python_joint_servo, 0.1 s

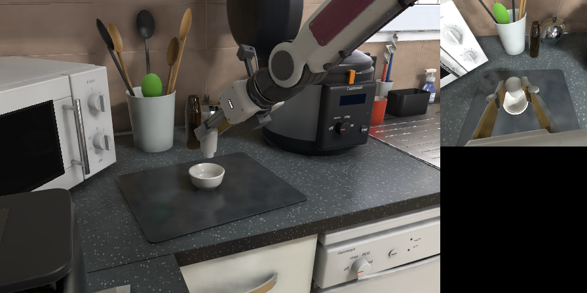R joints 17 20 114 1 -6 -1, 649 -191 140, 75 -23 -61, -29 -96 0, 37. Camera 225 412 405, 51 -77 -38, -83 -56 1
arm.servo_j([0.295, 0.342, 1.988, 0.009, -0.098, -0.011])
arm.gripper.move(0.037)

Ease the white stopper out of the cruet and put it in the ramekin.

arm.servo_j([0.284, 0.347, 2.029, 0.022, -0.137, -0.019])
arm.gripper.move(0.000)
